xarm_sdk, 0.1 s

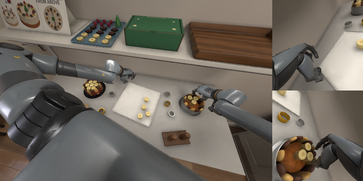R 618 -181 103, 31 -14 -94, 53 85 5, 22, tips 17 19 124, 26 73 125, 6 44 74, -13 40 66. L 490 320 106, 0 -1 -100, -97 26 0, 19, tips 17 -22 108, 26 -71 109, 6 -44 75, -13 -40 67. Base. Head 30 56. Camera 112 36 659, 48 28 -83, 50 -87 0
right.set_servo_cartesian([618.4, -181.2, 103.3, 177.2, 19.5, 147.0])
right.set_gripper_position(198)
right.move_thumb(16.9, 19.4, 124.0)
right.move_index(25.9, 72.8, 124.7)
right.move_middle(5.6, 43.7, 73.8)
right.move_ring(-13.1, 40.2, 65.6)
left.set_servo_cartesian([489.7, 319.7, 106.3, 180.0, -0.4, -105.2])
left.set_gripper_position(169)
left.move_thumb(16.9, -21.8, 107.9)
left.move_index(26.1, -70.7, 108.8)
left.move_middle(5.6, -43.9, 74.9)
left.move_ring(-13.1, -40.3, 66.7)
base.move(0.0, 0.0, 0.0)
head.move(30.1, 55.9)

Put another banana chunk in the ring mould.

right.set_servo_cartesian([591.4, -156.5, 108.6, 177.8, 16.3, 138.8])
right.set_gripper_position(199)
right.move_thumb(16.6, 18.8, 123.9)
right.move_index(26.0, 72.4, 124.7)
right.move_middle(5.6, 43.8, 73.9)
right.move_ring(-13.2, 40.2, 65.7)
left.set_servo_cartesian([489.8, 319.6, 106.3, 180.0, -0.4, -105.2])
left.move_thumb(17.0, -21.7, 107.9)
left.move_index(25.7, -70.8, 108.7)
left.move_middle(5.6, -44.0, 74.3)
left.move_ring(-13.2, -40.3, 66.1)
